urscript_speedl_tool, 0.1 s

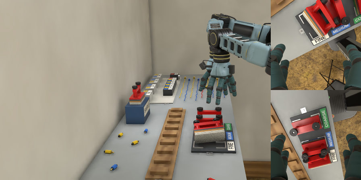R 326 404 1589, 0 100 0, 89 0 -45, 112, tips 18 -66 131, 19 66 131, -19 66 131, -19 -66 131. L 301 384 1379, 0 100 0, 65 0 76, 112, tips 19 66 131, 19 -66 131, -19 -66 132, -19 66 131. Base. Camera 596, -2 24 97, 100 6 0

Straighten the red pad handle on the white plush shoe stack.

speedl(in_tool([0.000, 0.000, 0.000, 0.00, 0.00, 0.00]), a=5) # right
rq_move(0) # right
set_thumb([0.000, 0.000, 0.000]) # right
set_index([0.000, 0.000, 0.000]) # right
set_middle([0.000, 0.000, 0.000]) # right
set_ring([0.000, 0.000, 0.000]) # right
speedl(in_tool([0.036, -0.018, 0.082, 0.00, 0.00, -0.61]), a=5) # left
rq_move(19) # left
set_thumb([0.000, -0.059, 0.000]) # left
set_index([0.000, 0.065, 0.000]) # left
set_middle([0.000, 0.057, -0.004]) # left
set_ring([0.000, -0.058, -0.001]) # left
set_base([0.000, 0.000, 0.00])
